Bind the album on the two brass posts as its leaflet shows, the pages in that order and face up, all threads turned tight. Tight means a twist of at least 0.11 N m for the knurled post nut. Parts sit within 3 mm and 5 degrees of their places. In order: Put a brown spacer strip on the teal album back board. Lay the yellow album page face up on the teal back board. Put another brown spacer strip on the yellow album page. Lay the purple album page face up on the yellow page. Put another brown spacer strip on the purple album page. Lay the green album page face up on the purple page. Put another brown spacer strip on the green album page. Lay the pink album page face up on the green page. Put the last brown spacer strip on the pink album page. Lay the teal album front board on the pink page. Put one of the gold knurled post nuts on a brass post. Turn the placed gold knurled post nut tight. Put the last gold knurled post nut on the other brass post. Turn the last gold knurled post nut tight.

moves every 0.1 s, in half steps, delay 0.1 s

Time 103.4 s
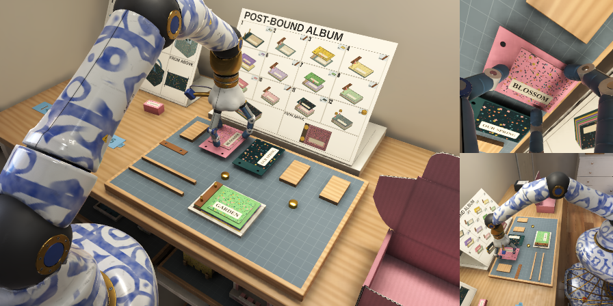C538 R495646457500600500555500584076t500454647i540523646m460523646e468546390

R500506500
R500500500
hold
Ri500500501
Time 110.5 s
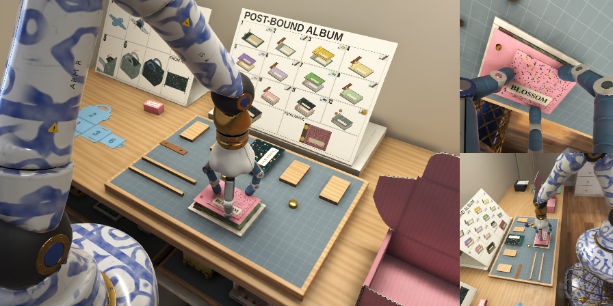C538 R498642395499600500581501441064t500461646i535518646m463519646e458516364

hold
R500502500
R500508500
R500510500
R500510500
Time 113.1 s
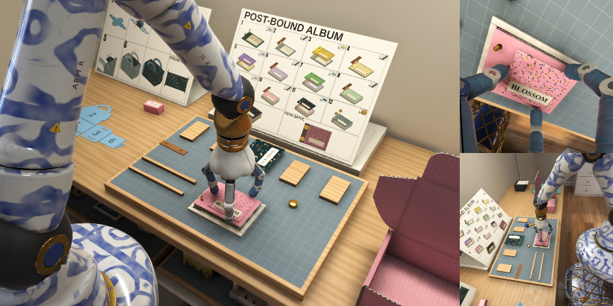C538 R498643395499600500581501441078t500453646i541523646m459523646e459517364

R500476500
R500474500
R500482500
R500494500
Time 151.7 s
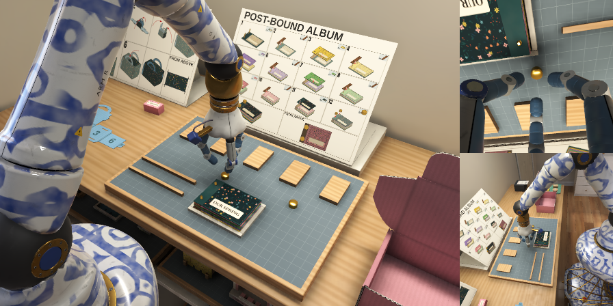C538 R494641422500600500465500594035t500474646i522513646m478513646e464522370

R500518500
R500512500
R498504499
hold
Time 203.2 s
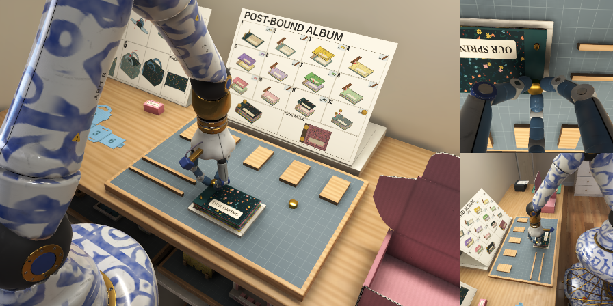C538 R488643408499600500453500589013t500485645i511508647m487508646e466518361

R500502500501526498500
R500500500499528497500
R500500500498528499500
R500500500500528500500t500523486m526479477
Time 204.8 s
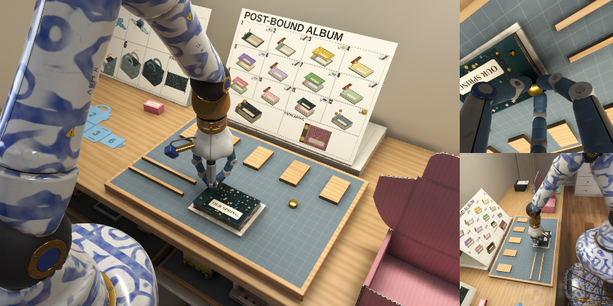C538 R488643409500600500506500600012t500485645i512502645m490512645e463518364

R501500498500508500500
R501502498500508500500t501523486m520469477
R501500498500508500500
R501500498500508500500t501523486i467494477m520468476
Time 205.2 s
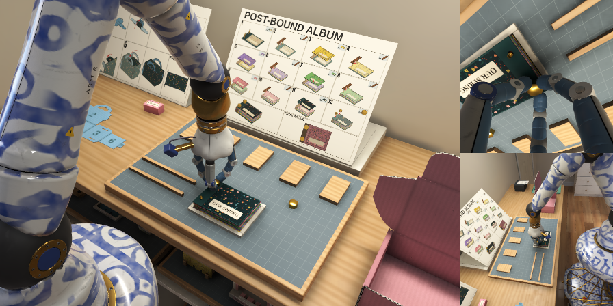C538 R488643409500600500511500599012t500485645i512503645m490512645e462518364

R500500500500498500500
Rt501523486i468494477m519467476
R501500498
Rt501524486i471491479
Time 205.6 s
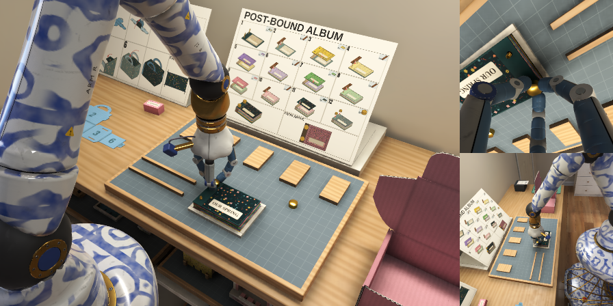C538 R488643409500600500511500599012t500484645i509506645m488510646e462518364

Rt501525485i484485487m522471476
R500500500500500500500t500517490i497486495m526500486
Rt500512493i499490497
Rt500511494i498490497m527507489
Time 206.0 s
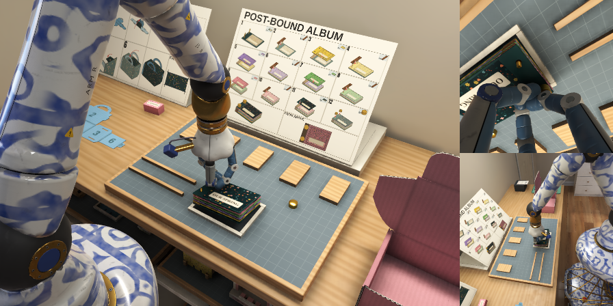C538 R488643407500600499512501599007t500498639i486501631m490484637e462518364

Rt500513493i495488495m530504485
Rt500514493i493487494m532503484
Rt500514494i491491493m530499483
R499504511t500508495i498495498m525502487
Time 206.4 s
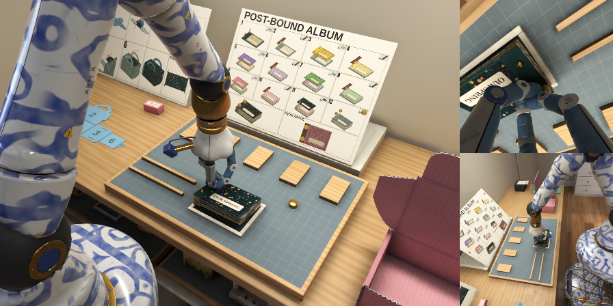C538 R488643407500600499512501599006t500499641i486501634m490485640e462517364

Rt500492502i516506506m508510498
R500504512t500481504i530514511m491519505
R500500509502496501500t500481505i531515511m487522506
R498498503502472501500t500483504i531515512m489517505
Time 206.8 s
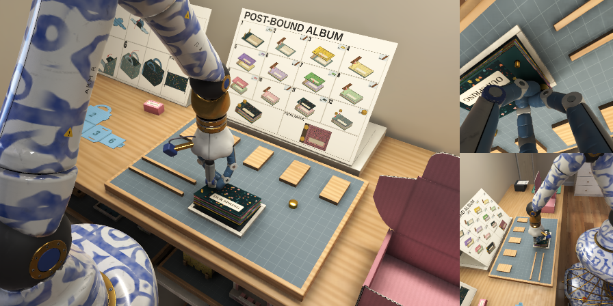C538 R488643408500600499512501599005t500493643i492503635m487489642e462517364

R498500499502444501500i527511509m495512502
R498504499500430500500t500497500i526510509m500507501
R497506498500432500500i525508508
R499502497500436500500i502498501m501502500
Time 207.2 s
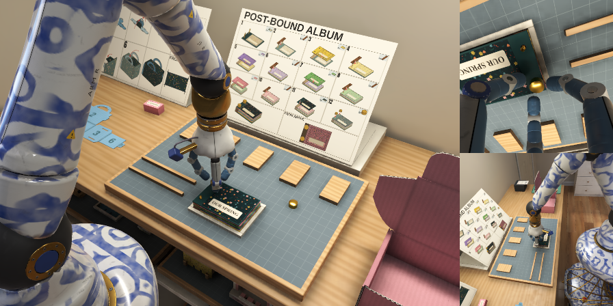C538 R488642408500600500479500598033t500476647i522515647m479510647e464517362

R502500497500440500500i493494498
R501502498500462500500i491495498
R500500500500484500500i494497499
hold
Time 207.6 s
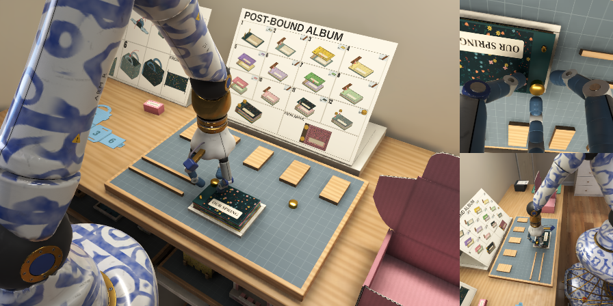C538 R488643408500600500442500582033t500476647i523513647m480511647e467517360

hold
R500500500
R501500503
R500502504
R500504504
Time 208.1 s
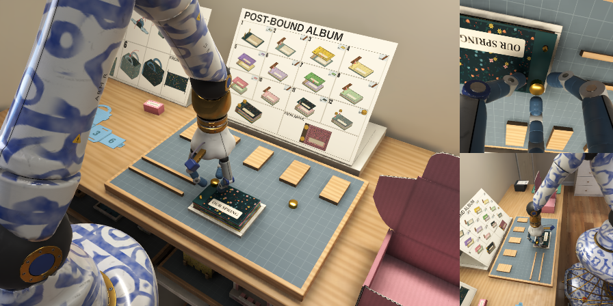C538 R488643408500600500441500581031t500476647i520512647m480511647e467518360

R500506504
hold
R500500500
hold
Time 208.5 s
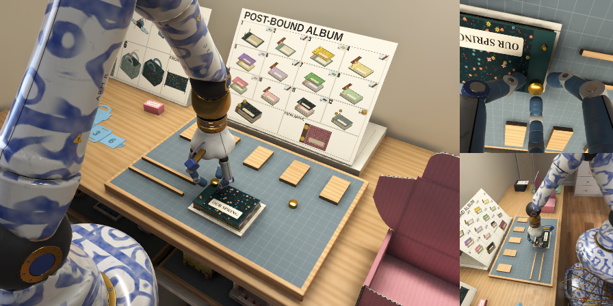C538 R488643409500600500441500581031t500476646i520512647m480511647e467518361

R501500498
hold
hold
hold
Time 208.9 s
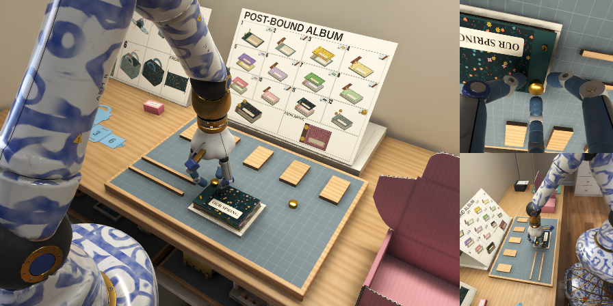C538 R488643408500600500441500581031t500477646i520512647m480511647e467518361

Rt500501501i498499500m502499500
Rt500505501i495497500m505497500
Rt500505500i495497500
R499500502t500507500i495497500m505497500
Rt500506500i495497500m505497500
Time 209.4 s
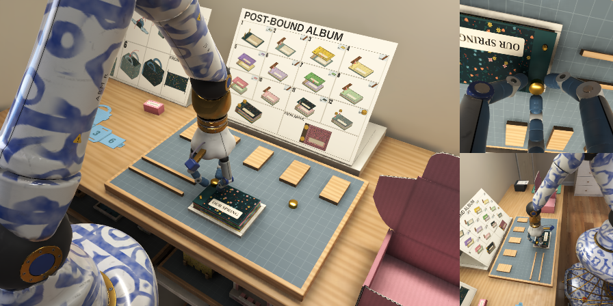C538 R488643408500600500441500581023t500480647i517510647m483509647e467518360

R500500500t500506500i495497500m503499500
R500502500t500503499i497499499m503499499
Rt500512493i485491490m516491490
R500502500t500522487i474485480m528484480
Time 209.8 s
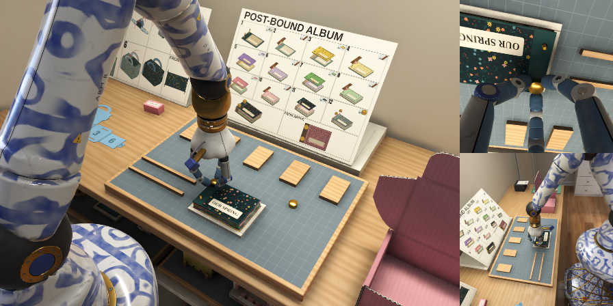C538 R488643409500600500441500581017t500484648i514508648m485509648e467518360

Rt500523486i473485479m528484479
Rt500519490i477488485m524486484
Rt500518490
R500500500
Rm524485484
R500502500
hold
Rt500520489i474487483m526484482
Rt500523486i472486479m529482478
R500500500t500525485i469484476m531481475
R500500500500510500500t500525484
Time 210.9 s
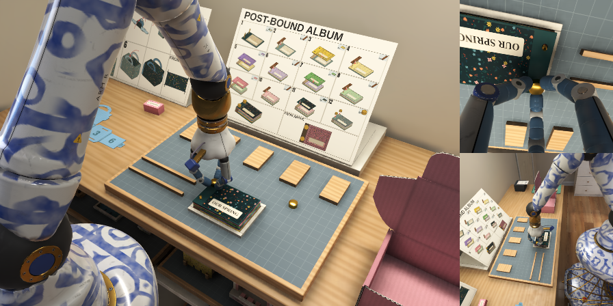C538 R488643409500600500441500581013t500486646i512507646m486508646e467518361

R500502500500520500500t500522487i472486480m528482479
R500502500500526500500t500518490i476489484m524484483
R500500500500528500500t500521488i472488481m526482480
R500500500500528500500t500523486i469487477m528479477
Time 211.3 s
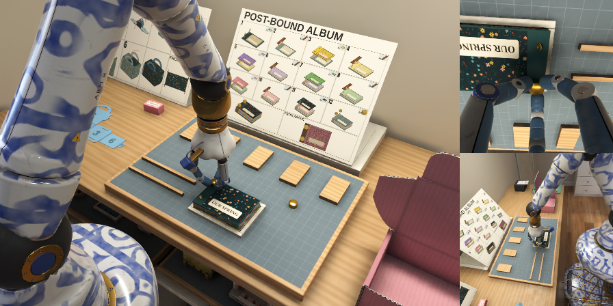C538 R488643409500600500453500588013t500486646i513506646m487509646e467518361

R500502500500530500500t500525485i467486476m530478475
R500502500500526500500t500522487i470488479m527479478
R500500500500522500500t500524485i467488476m529477475
R500500500500518500500
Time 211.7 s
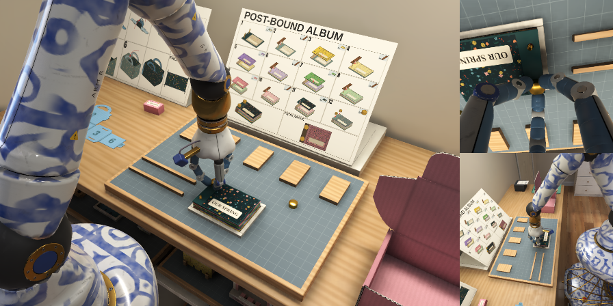C538 R488643409500600500471500596013t500486646i514504646m488510646e465518362

R500502500500516500500i466489476m528476475
R500502500500512500500i465490476
R500500500500510500500
Ri465491475m527474475
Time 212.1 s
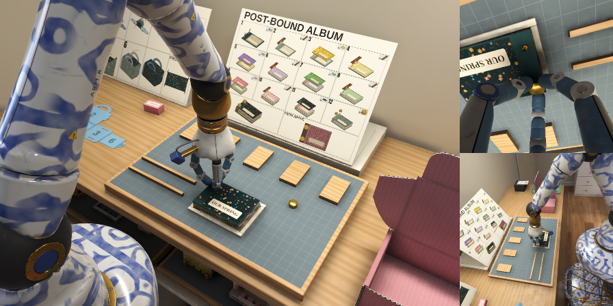C538 R488643408500600500481500598013t500486646i514504646m489510646e464518362

R499502502500506500500
R499500502500506500500
R500500500500506500500i464492476m526474475
R500502500500506500500
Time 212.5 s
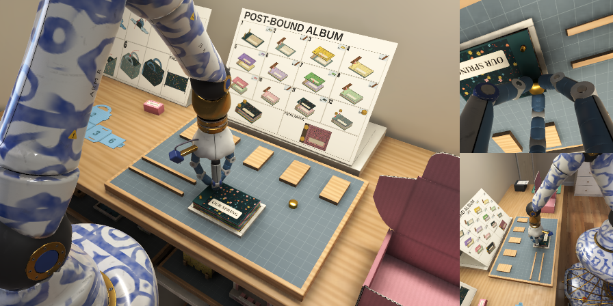C538 R488643409500600500485500599013t500486646i514504646m488510646e464518363

R500502500500506500500
R500500500500506500500i464493476m526473475
R500500500500506500500
R500502500500506500500
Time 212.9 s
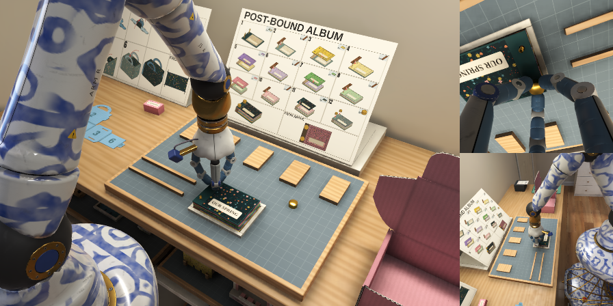C538 R488643409500600500489500599013t500486646i513505646m487509646e464518363

R500502500500506500500
R500500500500506500500
R500500500500506500500t501525485i465493476m527473474
R500502500500506500500
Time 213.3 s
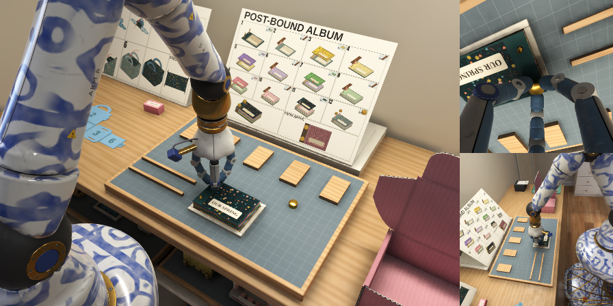C538 R488643409500600500492500600013t500486646i513506646m487509646e464518363

R500502500500506500500
R500500500500506500500
R500500500500506500500
R500500500500500500500
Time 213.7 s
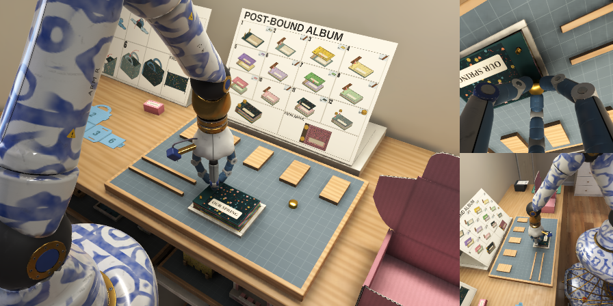C538 R488643409500600500496500600013t500486646i512506646m487509646e463518363

Rt501524485i465493477m527472474
hold
hold
hold
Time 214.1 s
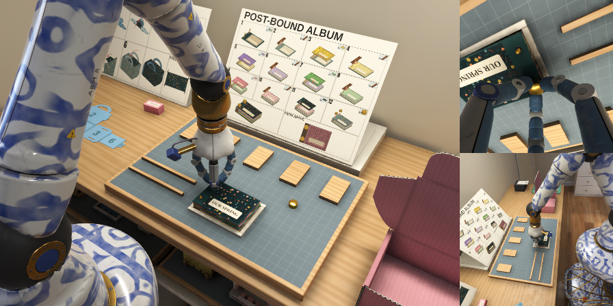C538 R488643409500600501495499600013t500486646i511507646m486507647e463518363

hold
Ri470487478m529475473
Rt500508496i502495500m509499496
Rt500494503i521504512m496514506
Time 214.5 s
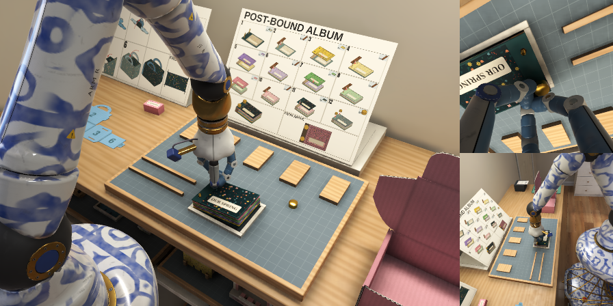C538 R488643408500600500496500600009t500492643i486507633m490491640e463517363

Rt500488503i527507513m491516506
Rt500485502i530511511m487517505
Rt500487500i536507510m490512502
Rt500490500i538508510m495508500
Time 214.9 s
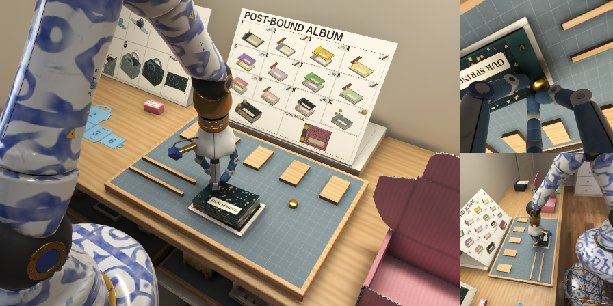C538 R489642409500600501496499600019t500478646i499510637m480507646e463517363

Rt500494500i540508511m499504500
Rt500500501i535510509
Ri529507507
Rt500503500i495498500
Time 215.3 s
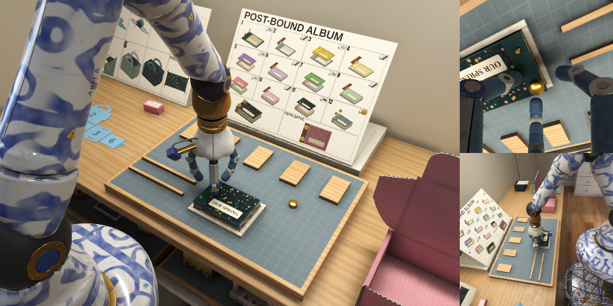C538 R488643408500600500496500600047t500472646i538517648m478513646e463518363

R500494500500498500500i484495499
R499484502t500502500i483495498
R510468499500486500500
R526456494500462500500
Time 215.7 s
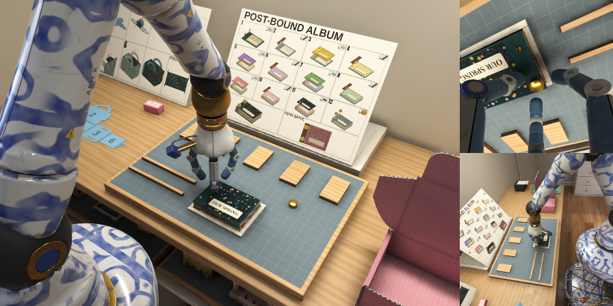C538 R488641409500600500494500600037t500475647i525514647m478513646e463517362

R552462488500440500500
R577484481500424500500
R595498478500416500500
R601504476498412499500
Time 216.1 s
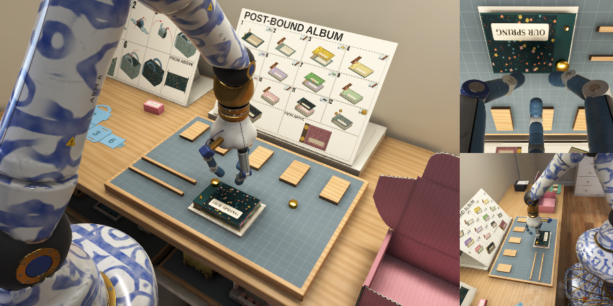C538 R501635406500600500449499586035t500475647i523513647m478513646e468516356

R601506474498410499500
R601508476500412500500
R592516478501416498500
R572532483501428498500
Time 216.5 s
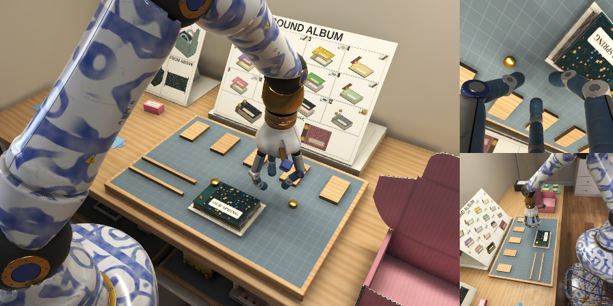C538 R525637401499600500405499530035t500475647i523513647m478513646e486524350

R545540489499450497500
R524536493499472497500
R509522496
hold
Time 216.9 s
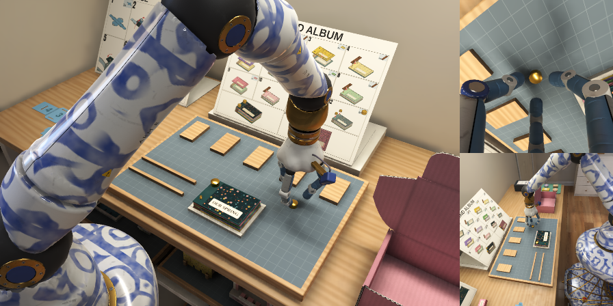C538 R532644399499600499400499507035t500475647i523513647m478513646e492529350

hold
hold
R501502503
R501506503
R501508503
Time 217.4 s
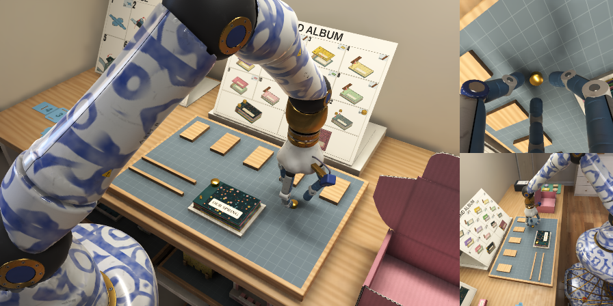C538 R532644399500600500400500507035t500475647i523513647m478513646e492530350

R501510503
R501510503
R500510500
R500510500
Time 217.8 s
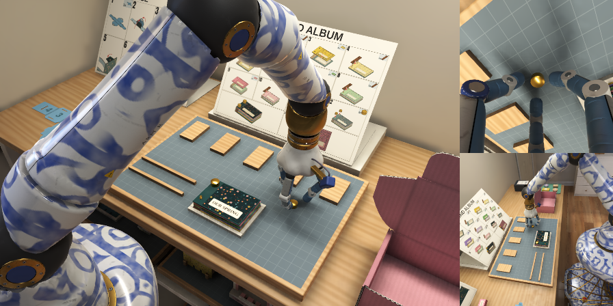C538 R532646400500600499400500507035t500475647i523513647m478513646e493531351

R500510500
R500510500
R498510499
R500510500
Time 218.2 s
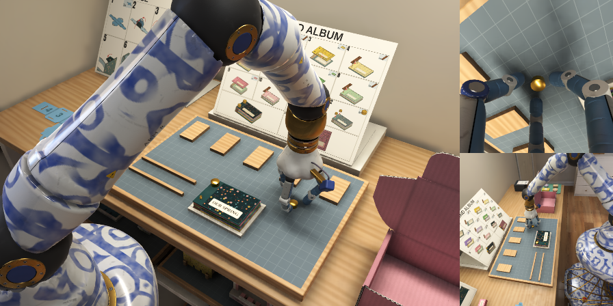C538 R532649400500600499400500507035t500475647i523513647m478513646e494532352

R500510500
R500506500
R500500500t500499500
hold
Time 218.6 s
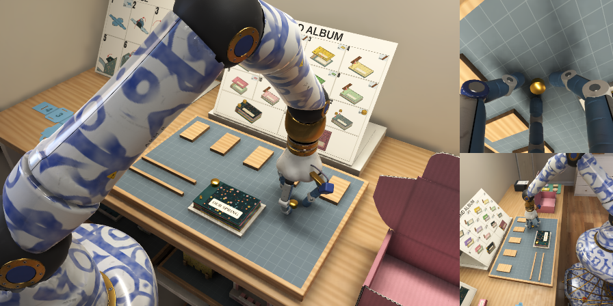C538 R532650400500600500400500507035t500475647i523513646m478513646e494533352

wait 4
Rt500501500
Rt500505500i496498500m504498500
hold
Rt500505500m504498500
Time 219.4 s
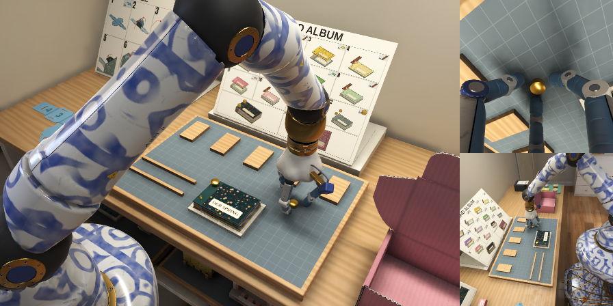C538 R532650400500600499400500507034t500476647i522513647m478512646e494533352

R499500502t500505500i495497500m504498500
Rt500505500m504498500
Rt500505500i495497500m504498500
Rt500505500i495497500m504498500
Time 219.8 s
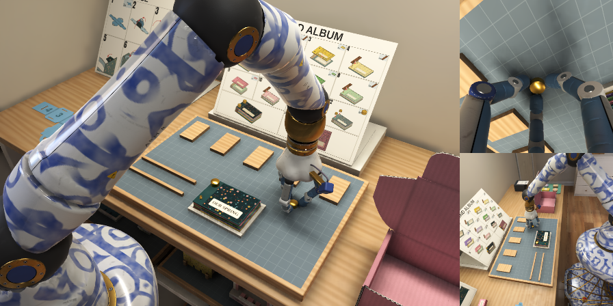C538 R532650400500600499400500507022t500482647i518510647m483510646e494533352

Rt500505500i495497500m504498500
Rt500500499i499500499m504497500
Rt500504498i494497497m504497498
Rt500507496i490494494m507495495
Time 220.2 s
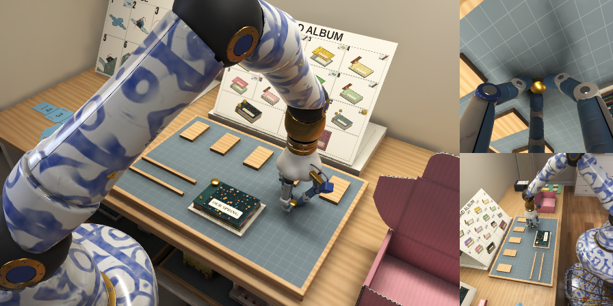C538 R532650400500600499400500507017t500485647i516509648m486508647e494533352

R500500500t500508496m507496495
Rt500507497
Ri491494496
hold
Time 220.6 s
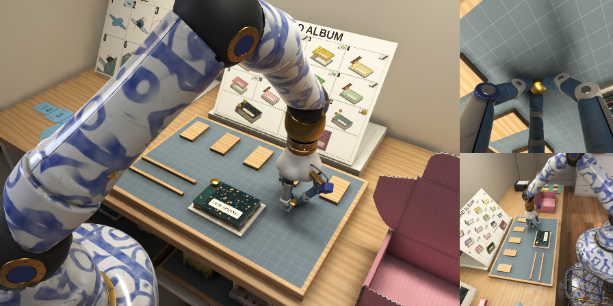C538 R532650400500600499400500507015t500486646i515509646m487508646e494533352

hold
R500490500
R500478500500496500500
R498462499500488500500
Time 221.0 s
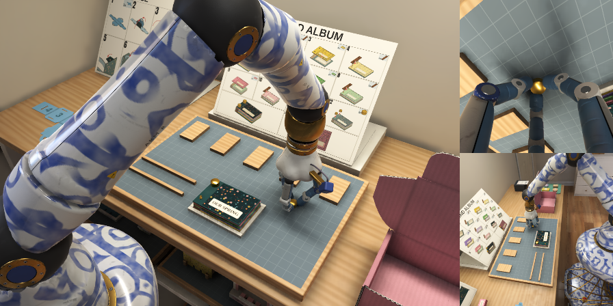C538 R532649400500600500400500507015t500486647i515509647m487507646e494533352

R494452499500478500500
R471450498500462500500
R446458498500450500500
R429476497500446500500
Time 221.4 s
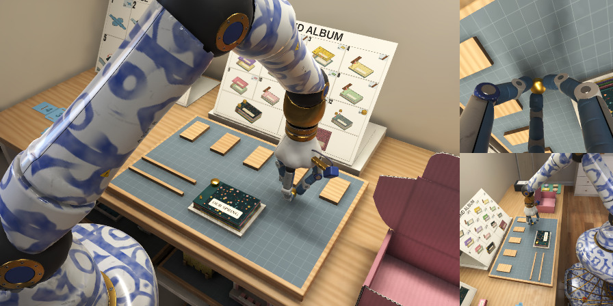C538 R529640400500600500401500490015t500486647i515509647m487507646e490527348

R419492498499444502500
R416502499499446502500
R414502498501444503500
R412502497501444503500
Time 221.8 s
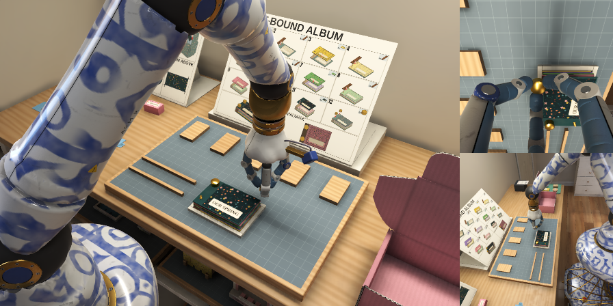C538 R511637399501600500415501447015t500486647i515509647m487507646e482519344

R414502498499444502500
R413502500500444500500
R417502497499446502500
R426502497499452502500
